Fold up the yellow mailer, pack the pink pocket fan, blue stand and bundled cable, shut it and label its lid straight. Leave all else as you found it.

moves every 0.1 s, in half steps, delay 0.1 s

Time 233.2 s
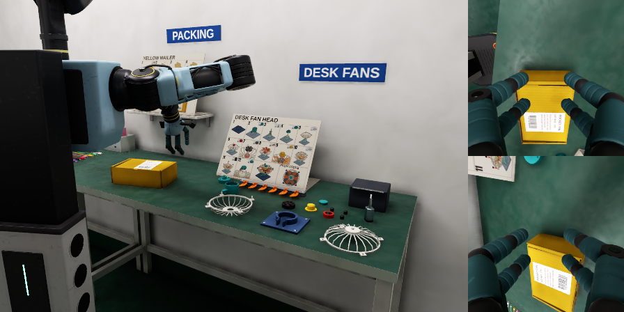C514 R448571573511588546477547415040t519472631i519528631m481528631r481472632e504501509 L369568604500600500525500597040t519528631i519472631m481472631r481528631e307511559

hold
R498498498
hold
hold
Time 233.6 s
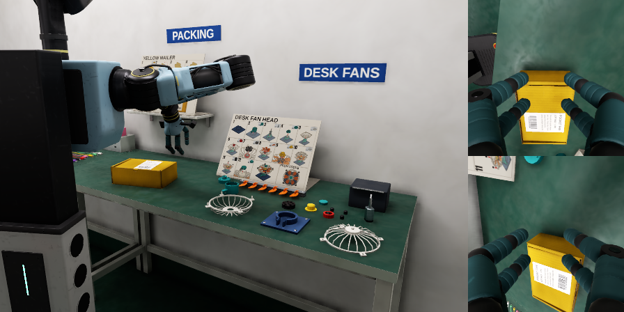C514 R448571573512588546477547415040t519472631i519528631m481528631r481472632e503501509 L369568604500600500525500597040t519528631i519472631m481472631r481528631e307511559

hold
hold
hold
hold
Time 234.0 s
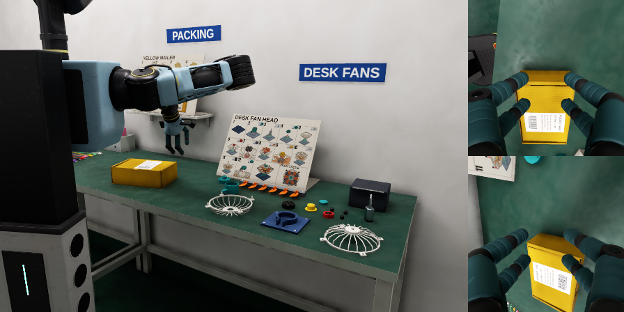C514 R448571573512588546477547415040t519472631i519528631m481528631r481472632e503501509 L369568604500600500525500597040t519528631i519472631m481472631r481528631e307511559

done
